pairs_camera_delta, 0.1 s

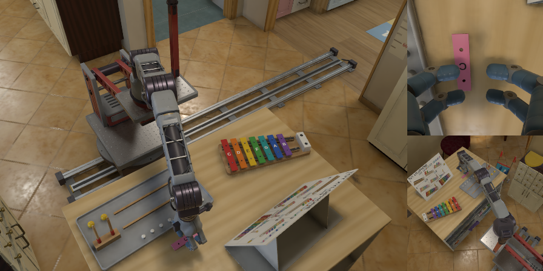R -50 345 1234, -1 68 73, 59 59 -55, 30, tips 18 -25 131, 18 21 131, -18 22 131, -18 -21 131. Base. Camera 1204, 2 -66 -75

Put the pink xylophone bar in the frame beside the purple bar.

position x=-4 y=-3 z=+4 rotation rx=+0.5 ry=-0.3 rz=+0.3 grip=-4 thumb thumb_x=+0 thumb_y=+3 thumb_z=-1 index index_x=+0 index_y=-2 index_z=-1 middle middle_x=+0 middle_y=-2 middle_z=-1 ring ring_x=+0 ring_y=+2 ring_z=-2
